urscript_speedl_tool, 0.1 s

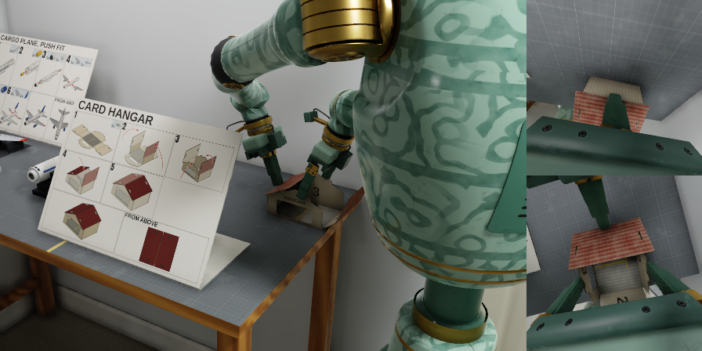R 137 560 1191, -29 94 18, 53 0 85, 110. L 52 577 1245, 34 91 -22, 54 1 84, 0. Base. Camera 1460, 1 41 91, 100 -3 0

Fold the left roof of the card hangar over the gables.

speedl(in_tool([0.000, 0.000, 0.000, 0.00, 0.00, 0.00]), a=5) # right
rq_move(0) # right
speedl(in_tool([-0.066, 0.004, -0.011, 0.00, 0.00, 0.00]), a=5) # left
rq_move(255) # left
set_base([0.000, 0.000, 0.00])
